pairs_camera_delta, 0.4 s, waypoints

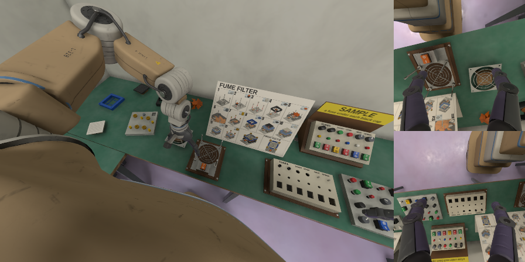R 441 205 261, 0 57 82, -88 -39 27, 126, tips 0 -74 146, 0 74 147. L -58 67 576, 1 57 82, -88 -39 28, 126, tips 0 74 146, 0 -74 147. Base. Head 28 55. Camera 645, 0 -57 -82

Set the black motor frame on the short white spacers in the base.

R: position x=-1 y=+0 z=+0 rotation rx=+0.0 ry=+0.1 rz=+0.0 index index_x=+0 index_y=+0 index_z=+0 | L: position x=-87 y=-19 z=+19 rotation rx=-0.1 ry=-0.4 rz=+0.3 thumb thumb_x=+0 thumb_y=+1 thumb_z=+0 index index_x=+0 index_y=+0 index_z=+0
